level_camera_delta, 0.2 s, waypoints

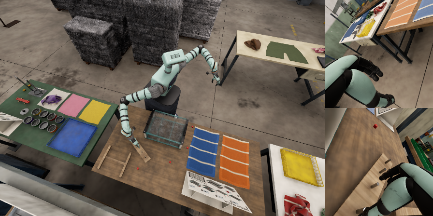R -222 1277 381, 0 100 0, 64 0 -77, 53, tips 13 -5 105, 13 85 105, 5 36 62. L 601 1074 1001, 0 100 0, -69 0 73, 40, tips 13 -13 105, 18 -66 105, 4 -65 105. Base. Camera 2125, 2 85 53, 100 -2 0

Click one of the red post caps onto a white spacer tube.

R501511500500500500501t500498500i500499500m500500501 L500500500500500500501t500501500i500500500m500500500 B500500500
